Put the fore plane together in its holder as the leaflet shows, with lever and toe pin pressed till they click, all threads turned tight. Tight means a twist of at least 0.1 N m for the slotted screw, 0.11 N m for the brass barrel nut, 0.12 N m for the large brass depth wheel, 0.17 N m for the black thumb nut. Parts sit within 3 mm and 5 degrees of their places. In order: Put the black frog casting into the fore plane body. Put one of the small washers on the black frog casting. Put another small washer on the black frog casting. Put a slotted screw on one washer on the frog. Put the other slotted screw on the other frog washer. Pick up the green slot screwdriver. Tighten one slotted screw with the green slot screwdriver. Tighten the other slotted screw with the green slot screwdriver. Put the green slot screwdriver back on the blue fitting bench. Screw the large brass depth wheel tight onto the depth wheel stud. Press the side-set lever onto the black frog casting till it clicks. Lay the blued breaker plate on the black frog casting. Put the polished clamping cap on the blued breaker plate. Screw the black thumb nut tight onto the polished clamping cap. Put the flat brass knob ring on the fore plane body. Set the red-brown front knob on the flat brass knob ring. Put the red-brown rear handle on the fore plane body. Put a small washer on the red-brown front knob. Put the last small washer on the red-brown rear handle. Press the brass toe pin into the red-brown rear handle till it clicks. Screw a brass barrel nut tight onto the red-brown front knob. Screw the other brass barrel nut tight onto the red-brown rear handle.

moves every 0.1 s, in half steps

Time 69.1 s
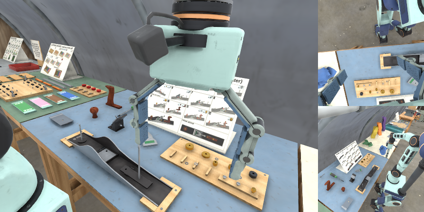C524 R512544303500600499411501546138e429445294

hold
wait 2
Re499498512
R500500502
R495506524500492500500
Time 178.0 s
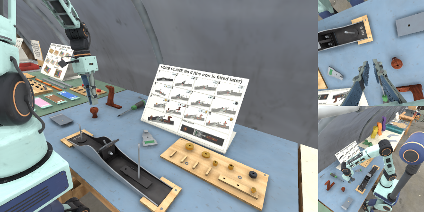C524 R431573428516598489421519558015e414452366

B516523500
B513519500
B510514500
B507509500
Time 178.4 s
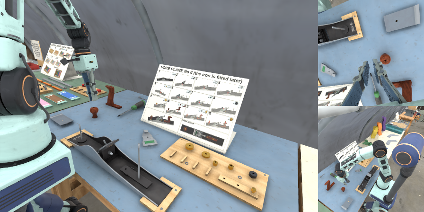C524 R428573438516598488421519558015e410452376

B503504500
hold
hold
hold
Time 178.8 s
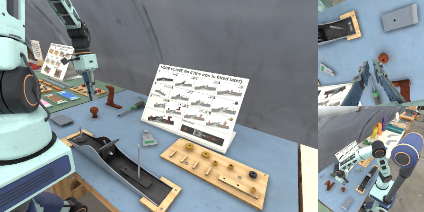C524 R427573439516598489421519558015e410452377

hold
R524506521500500504500
R551514542499500508500
R572520559499500512500
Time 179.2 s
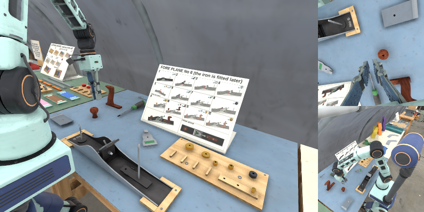C524 R433574444513598488420517558015e412454382

R577520566501500512500
R580520568501502512500
R582520568501502512500
R582522568501500512500
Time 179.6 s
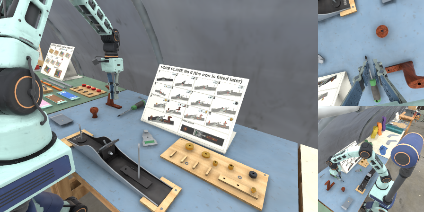C524 R450579459503599486419510558015e422464397

R580522568501500512500
R580522568501500512500
R577520566501500512500
R566516554501500508500
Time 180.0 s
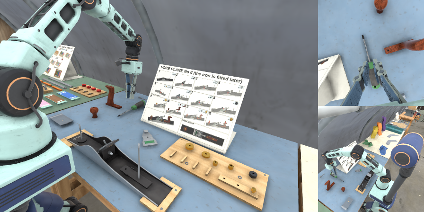C524 R468583473493599485419503558015e437481411

R546512540503500506500
R524506521
hold
hold
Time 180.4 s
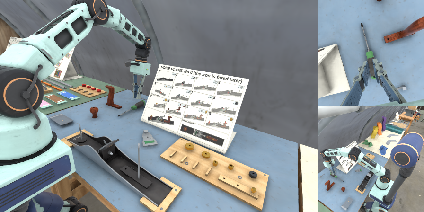C524 R474585479490598486419500558015e442488415

hold
R509508513500500500533
R517516524
R521520527
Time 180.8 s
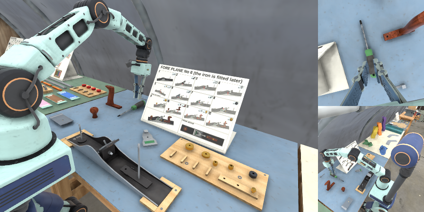C524 R476587481490598486419500558021e444492416

R517520522
R512530514
R503540504
R498542498
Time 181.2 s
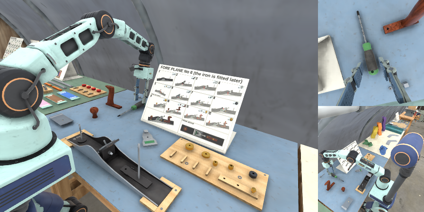C524 R478593484490598486419500558048e446500419

R497536496
R498522498
R500508500
hold
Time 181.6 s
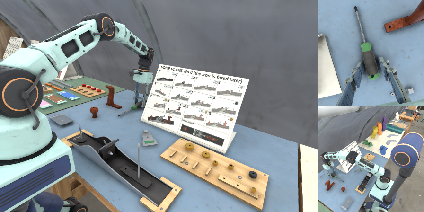C524 R478599484490598486419500558048e446501420

hold
R500500500500500500480
hold
hold
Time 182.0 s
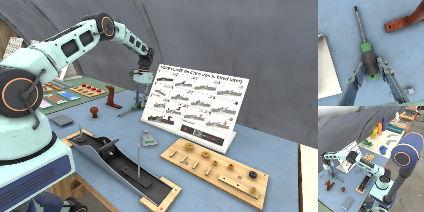C524 R478599484490598486419500558039e446501420

hold
hold
hold
R500488498500500500494
R498470498
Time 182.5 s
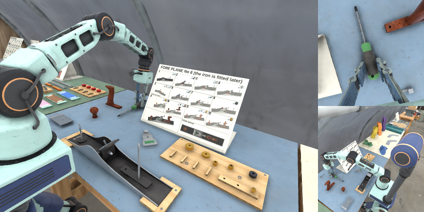C524 R478598484490599486419500558033e446500420

R495454489
R489448476
R482444462
R478440449498500500500
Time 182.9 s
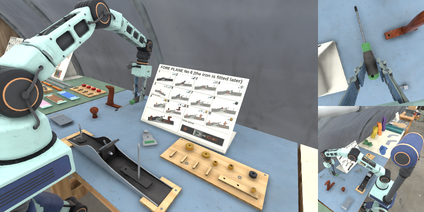C524 R476587479490599487419500558033e443489415

R478446451
R482458462
R489474475
hold
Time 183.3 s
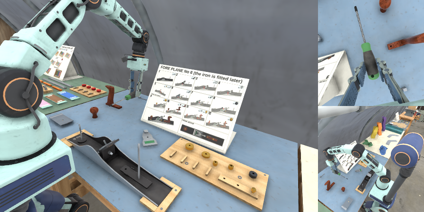C524 R472578470490599487419500558033e439477407

R500498498
hold
hold
B497501500
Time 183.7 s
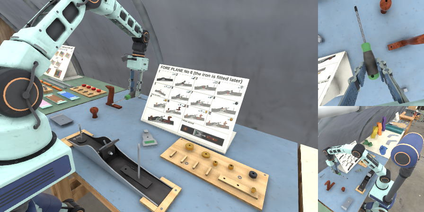C524 R472577470490599486419500558033e439477407

B488504500
R498498500 B475508500
B463511500
B454514500
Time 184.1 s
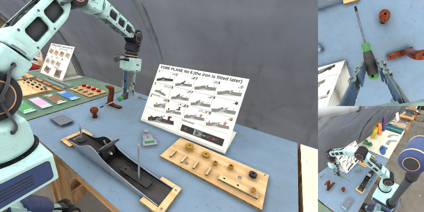C524 R461577462490598486419500558033e431477401

B448517500
B444518500
B441519500
B443518500
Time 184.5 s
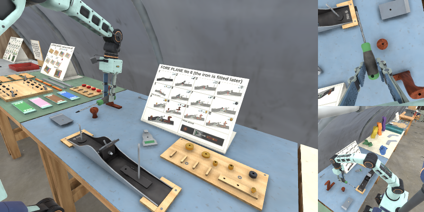C524 R443577449490599486419500558033e410477386

B448517500
B457514500
B468510500
B479507500
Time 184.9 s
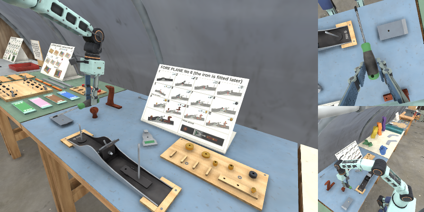C524 R426577437490599486419500558033e393477374

B491503500
hold
hold
hold
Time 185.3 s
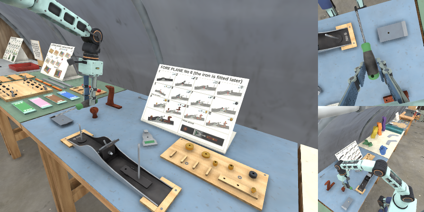C524 R424577436490598486419500558033e391477373

hold
hold
R515470494502508484500
R532440488504520466500
R547426481508528451500
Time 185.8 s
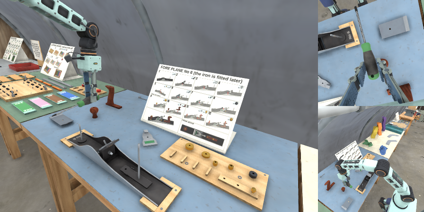C524 R426573435498599488422506562033e387472370

R561430479512536437500
R567444476518540432500
R570460474522538430500
R574478473529538429500
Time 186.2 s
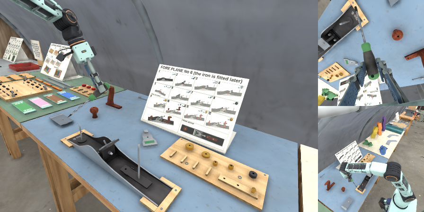C524 R441559429546589495454528584033e369463362

R572490474535534430500
R567496476536528434500
R561496477538524438500
R551494482535520444500e363626570
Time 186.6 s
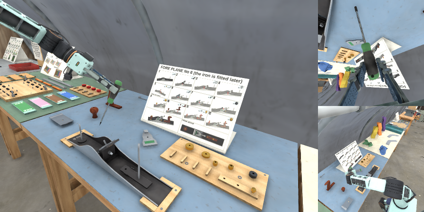C524 R456557424582557502487516598033e346472368

R538492484534514448500e369656567
R521492492522508464500e417618540
R508496497510502485500
hold
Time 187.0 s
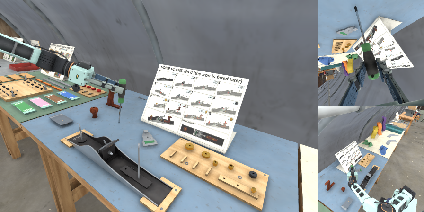C524 R461556422594534504495501600033e327495378

R500500500
hold
R500512500500500504500
R500530500499500510500
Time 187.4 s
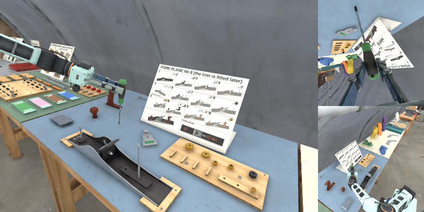C524 R461556422594535505495500600033e328494378

R502532500499500510500
R500522500499500506500
R496512500501500512500
R490508501499500526500
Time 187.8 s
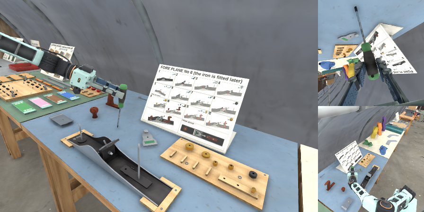C524 R462561422591541504495500600033e332491378

R484508500498500536500
R484508500497500538500
R484508502498498536500
R484508502498500536500
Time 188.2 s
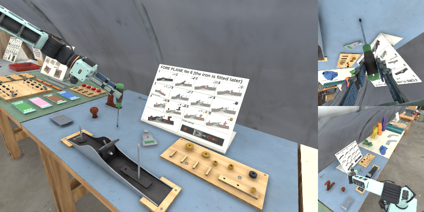C524 R459560422579562504495500600032e349471369

R488508501497500540500
R494506501497500542500
R498506500499498542506
R500506502501498544505
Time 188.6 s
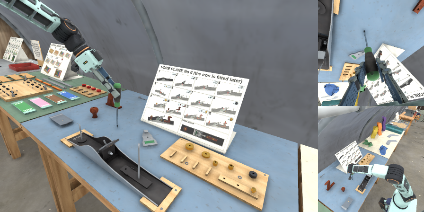C524 R458560422558582502496501600032e369462360

R502506500501500542500
R500506502499500542500
R500506502499498542500
R502506502501498544500
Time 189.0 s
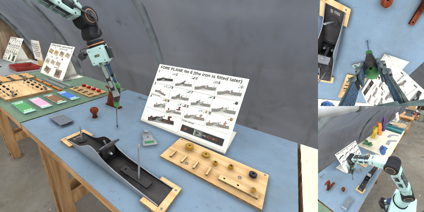C524 R459559422530595500495501600032e384462359

R502506502501500544500
R500506504501500544500
R500506504500498532500
R500506500502498514500
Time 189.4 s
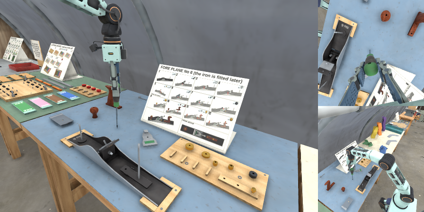C524 R459559422504600499495501600032e399469361

hold
R496506502
R498506504500500502490
hold
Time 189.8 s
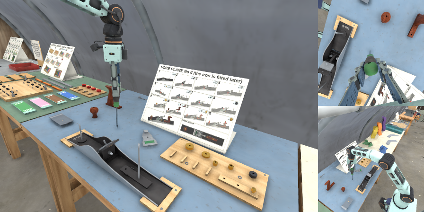C524 R460559422501600499495501600032e399469361

hold
hold
R498506502502500502500
hold
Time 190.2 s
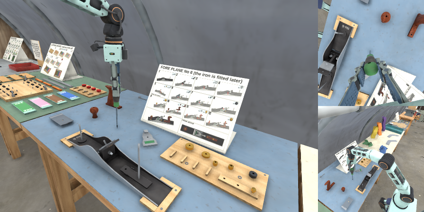C524 R460559422501600499495501600031e399469361

hold
R493480495
R486454482502496502500
R476440451500488500500
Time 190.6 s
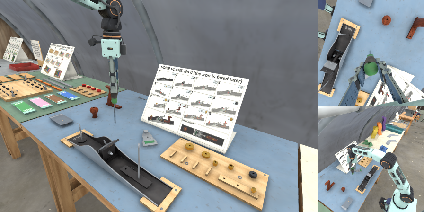C524 R458555421500600500494500600031e398467358

R465448425500482500500
R460456411500478500500
R465462405498472500500
R478474401498464502500
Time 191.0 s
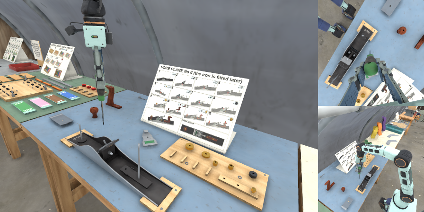C524 R451544402501600501477499597031e389454341

R490488398498456502500
R517508407498450502500
R537522428498450500500
R547530459498460500500
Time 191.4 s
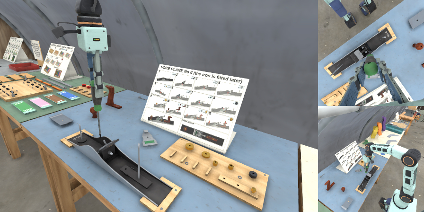C524 R455546381500600501441499581031e387450330

R544526485498472500500
R529516497
R510506499500496498500
hold
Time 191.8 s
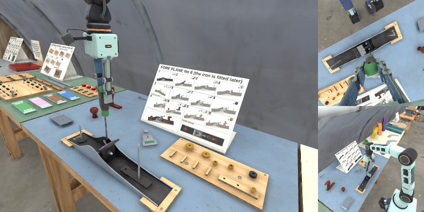C524 R460549380500600500433500575031e391451333

R498498500
hold
hold
hold
R502500502
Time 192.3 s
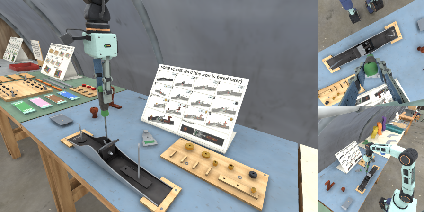C524 R459549380500600500433500575031e390451332

hold
hold
hold
R497506490500494500500
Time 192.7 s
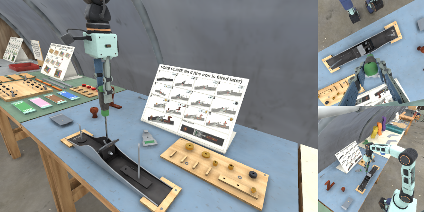C524 R460549380500600500433500574031e391451333

R494514483500488500500
R495514487
R498510496
R500510500
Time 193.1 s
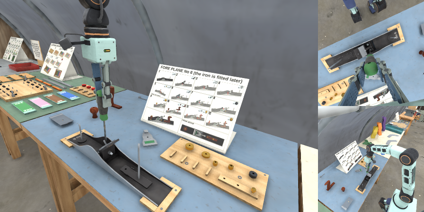C524 R459552378500600500430500571031e390451332

R500512500
hold
R500506500
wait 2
R500500500
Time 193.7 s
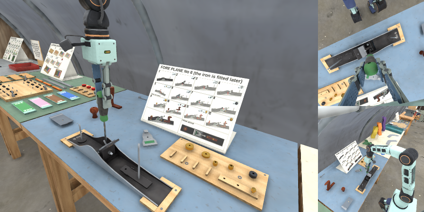C524 R459553378500600500430500571031e391451332

R500496500
hold
R500498500
R500504500
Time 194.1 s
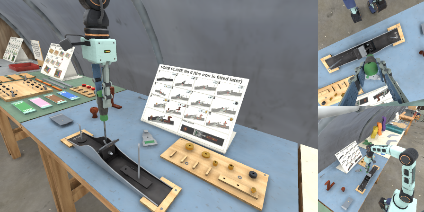C524 R459552378500600500430500571031e391451332

R500510500
hold
hold
R500500500
